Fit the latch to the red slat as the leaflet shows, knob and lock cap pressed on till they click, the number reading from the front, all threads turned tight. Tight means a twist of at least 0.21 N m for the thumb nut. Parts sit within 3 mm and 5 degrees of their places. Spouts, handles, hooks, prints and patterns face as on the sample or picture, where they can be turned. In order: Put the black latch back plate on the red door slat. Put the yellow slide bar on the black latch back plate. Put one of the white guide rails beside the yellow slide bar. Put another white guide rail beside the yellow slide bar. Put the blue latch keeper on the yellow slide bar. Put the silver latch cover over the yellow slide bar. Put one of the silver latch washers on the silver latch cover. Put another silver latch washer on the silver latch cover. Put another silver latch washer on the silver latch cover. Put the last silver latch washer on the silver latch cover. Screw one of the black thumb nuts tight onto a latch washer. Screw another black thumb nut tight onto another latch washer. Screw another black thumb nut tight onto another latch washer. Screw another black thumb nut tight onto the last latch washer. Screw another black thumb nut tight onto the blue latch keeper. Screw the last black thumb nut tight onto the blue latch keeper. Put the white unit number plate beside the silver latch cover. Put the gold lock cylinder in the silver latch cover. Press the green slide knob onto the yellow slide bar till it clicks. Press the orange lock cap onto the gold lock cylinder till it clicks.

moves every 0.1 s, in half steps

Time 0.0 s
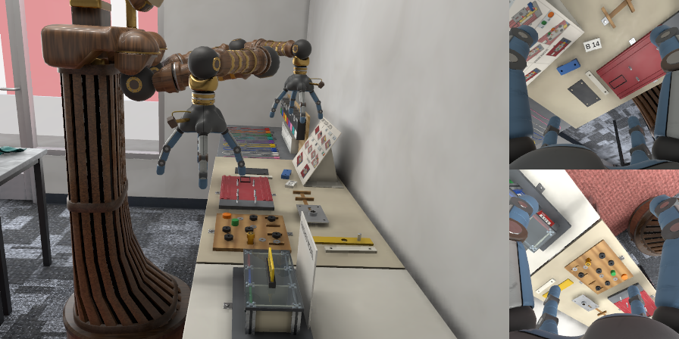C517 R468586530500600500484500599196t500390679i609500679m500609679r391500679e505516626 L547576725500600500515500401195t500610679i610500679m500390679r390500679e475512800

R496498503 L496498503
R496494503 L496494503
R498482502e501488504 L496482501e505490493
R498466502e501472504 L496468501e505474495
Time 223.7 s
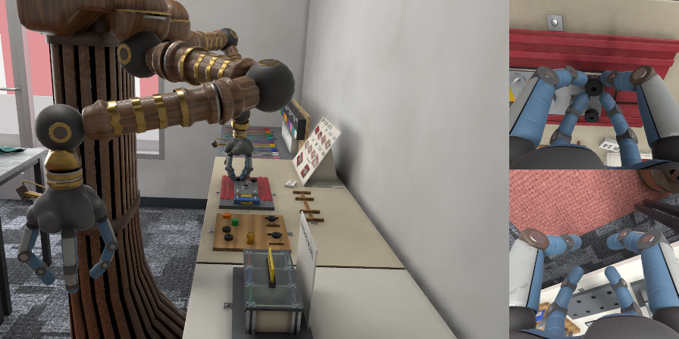C517 R419611433500600500592500538060t500460679i540500679m500540679r460500679e507522481 L486645705500600500416500555036t500528679i528499678m500472678r473500679e460503776

L498500501500396498500m500499501
L498500501500394498500
L498500500500394500500
L498500500500396500500e427582510
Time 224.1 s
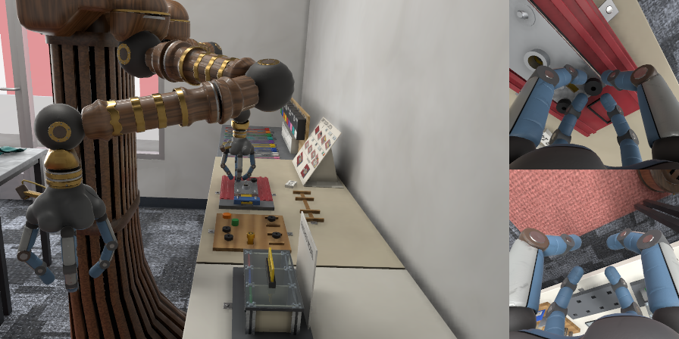C517 R419611433500600500592500538060t500460679i540500679m500540679r460500679e507522481 L486645705500600500403500477038t500529679i528500679m500471679r471500679e442520782

L498500500500396498500
L498500501500394498500e431584497
L498500501502396500500e434586493
L498500500502396500500
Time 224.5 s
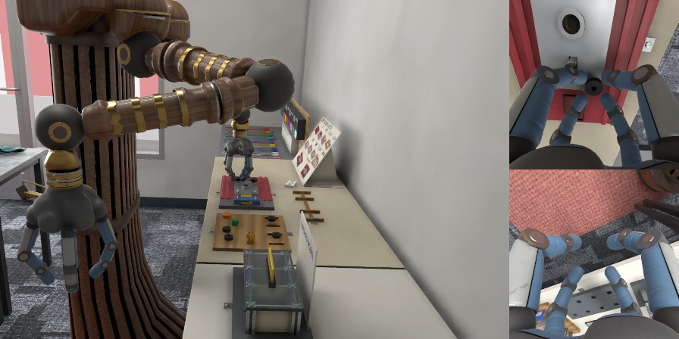C517 R419611433500600500592500538060t500460679i540500679m500540679r460500679e507522481 L486645706500600500449500414038t500529679i528500679m500471679r471500679e426538782

L498500500500394498500e438586478
L498500500500396498500e437588472
L498500500500396500500
L498500500502396500500e448588460
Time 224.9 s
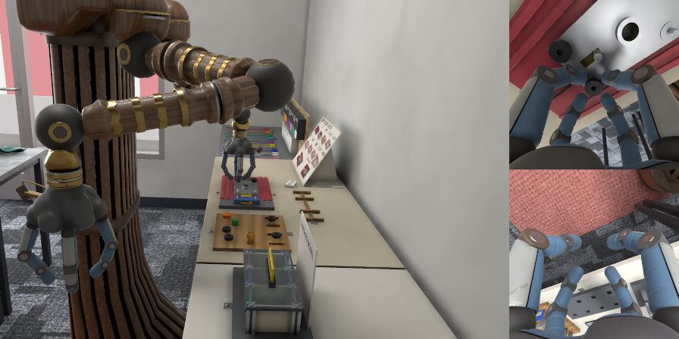C517 R419611433500600500592500538060t500460679i540500679m500540679r460500679e508522481 L486645705500600500517500401038t500529679i528500679m500471679r471500679e412557776

L498500500502396500500
L500500500502394500500e454590445
L500500502502394500500
L498500501502398500500e461584434
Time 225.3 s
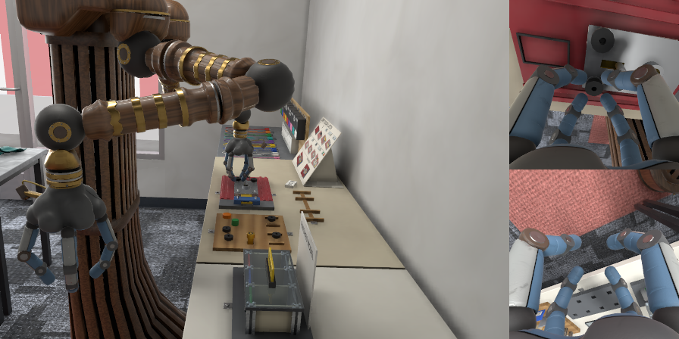C517 R419611433500600500592500538060t500460679i540500679m500540679r460500679e508522481 L486645705499600500589501453038t500529679i528500679m500471679r471500679e401576764

L498500500502406499500
L498500500502408499500e488536468
L498500500502408500500e503506497
L500500502500410500500e505498503
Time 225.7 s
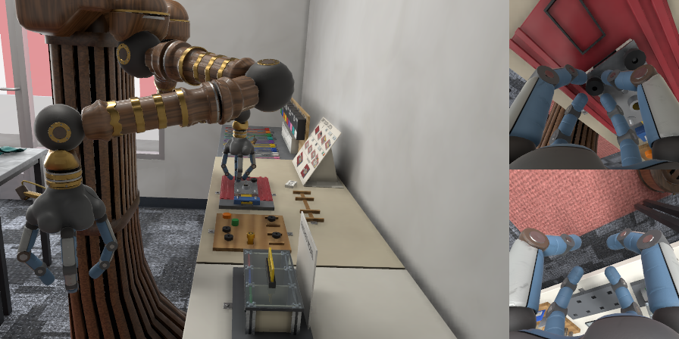C517 R419611433500600500592500538060t500460679i540500679m500540679r460500679e508522481 L486645705500600500597500524038t500529679i528500679m500471679r471500679e396586756

L500500502500410500500e503498503
L498500501500410500500e503496503
L498500500500408500500e503496503
L498500500500408500500e503498503
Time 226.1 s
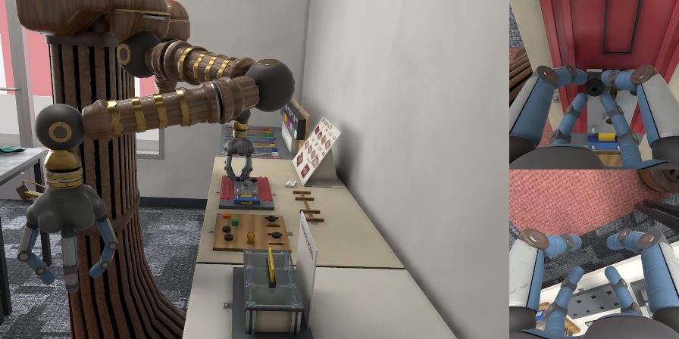C517 R419611433500600500592500538060t500460679i540500679m500540679r460500679e508522481 L486645705500600500559500581038t500529679i528500679m500471679r471500679e396585757

L498500501500410500500e503498503
L498498501500410500500e501498502
L498498501500414500500e501498502
L498500501500446500500e503498503
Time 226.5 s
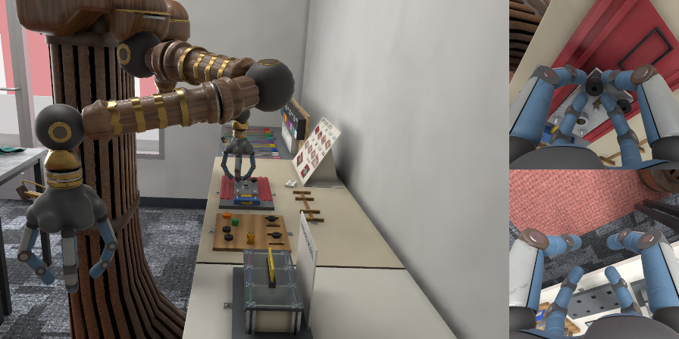C517 R419611433500600500592500538060t500460679i540500679m500540679r460500679e508522481 L486645705500600500495500600038t500529679i528500679m500471679r471500679e396585757

hold
hold
hold
L498502501500502500500t500494500i495500500m500506500r505500500e506490510
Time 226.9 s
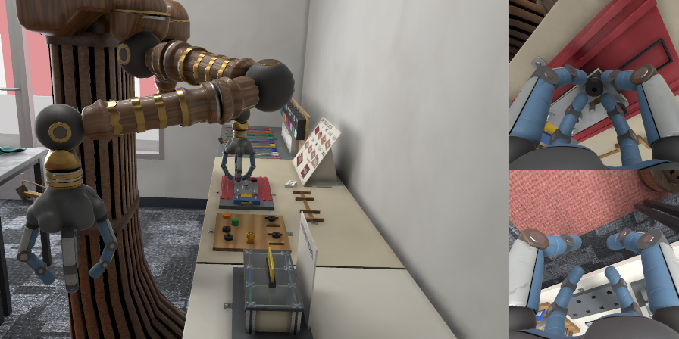C517 R419611433500600500592500538060t500460679i540500679m500540679r460500679e508522481 L486645705500600500487500599038t500529679i528500679m500471679r471500679e396584757

L498502501500504500500e512480519
L498502501500508500500t500494500i495500500m500506500r505500500e513474522
L500500500498510500500t500494500i495500500m500506500r506500500e512478519
L498500501498522500500t500499500i495500500m500502500e506488510
